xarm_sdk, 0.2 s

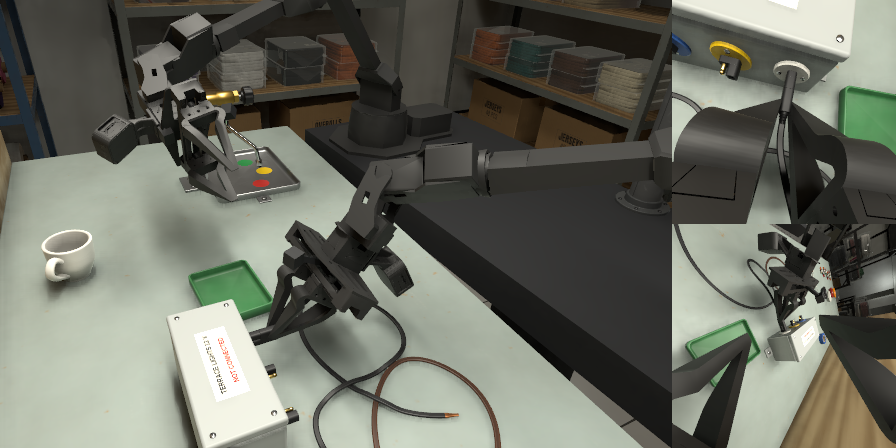R 516 -136 978, -20 87 -46, 10 48 87, 66. L 522 24 866, 64 -3 -77, -7 -100 -2, 8. Camera 681 414 1256, -43 -74 -52, -87 49 3
right.set_servo_cartesian([515.9, -136.5, 978.5, 117.6, -10.3, -172.5])
right.set_gripper_position(844)
left.set_servo_cartesian([521.7, 24.4, 866.3, -178.7, -39.6, -4.7])
left.set_gripper_position(101)

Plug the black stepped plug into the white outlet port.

right.set_servo_cartesian([515.9, -136.4, 978.5, 117.6, -10.4, -172.4])
right.set_gripper_position(838)
left.set_servo_cartesian([521.6, 24.6, 866.2, -178.7, -39.6, -4.7])
left.set_gripper_position(358)
